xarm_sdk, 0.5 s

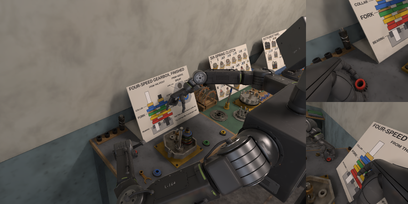R 557 -68 152, -27 33 -91, 77 63 0, 48, tips 13 -2 105, 13 81 105, 6 36 62, -9 34 55, -18 33 50. L 557 193 12, -8 -42 -91, -98 18 0, 20, tips 14 -17 105, 13 -62 106, 5 -36 62, -9 -34 55, -18 -33 50. Base. Camera -58 611 825, 62 -54 -57, -64 -77 3
right.set_servo_cartesian([556.8, -67.9, 151.9, 180.0, -25.0, 129.4])
right.set_gripper_position(504)
right.move_thumb(12.7, -1.9, 104.5)
right.move_index(12.8, 80.6, 105.4)
right.move_middle(5.6, 36.3, 62.0)
right.move_ring(-8.7, 34.3, 55.1)
right.move_little(-18.3, 33.1, 50.1)
left.set_servo_cartesian([556.6, 192.8, 12.3, -179.9, -25.1, -100.3])
left.set_gripper_position(206)
left.move_thumb(13.9, -17.0, 104.8)
left.move_index(13.0, -61.9, 105.6)
left.move_middle(5.3, -36.4, 62.3)
left.move_ring(-8.7, -34.1, 55.1)
left.move_little(-18.2, -32.9, 49.9)
base.move(0.0, 0.0, 0.0)

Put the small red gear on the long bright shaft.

right.set_servo_cartesian([556.9, -67.6, 151.9, 180.0, -25.0, 129.4])
right.set_gripper_position(508)
right.move_thumb(13.2, -2.3, 104.5)
right.move_index(12.8, 80.8, 105.4)
right.move_middle(5.6, 37.1, 61.3)
right.move_ring(-8.7, 34.3, 55.3)
right.move_little(-18.1, 33.1, 50.2)
left.set_servo_cartesian([557.0, 192.3, 12.5, -180.0, -25.1, -101.3])
left.set_gripper_position(0)
left.move_thumb(12.4, -25.3, 105.0)
left.move_index(12.7, -52.5, 105.7)
left.move_middle(5.3, -36.5, 62.0)
left.move_ring(-8.7, -34.3, 55.2)
left.move_little(-17.6, -33.1, 49.4)
base.move(0.0, 0.1, 0.0)
